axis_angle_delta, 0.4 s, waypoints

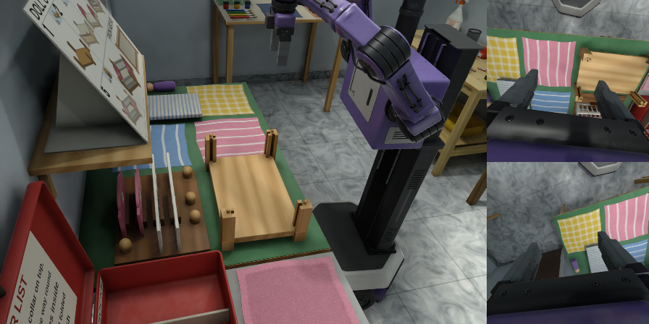R 393 -395 439, 0 0 -100, 0 100 0, 94. L 430 17 356, 0 0 -100, -1 100 0, 94. Base. Camera 675 1034 793, -12 -76 -63, -99 12 5

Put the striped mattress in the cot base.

right position: 0.4 0.0 -0.7; rotation: 0.33 -0.22 -0.92 1.1
left position: 2.7 17.1 -2.9; rotation: -0.05 -0.05 1.00 3.5
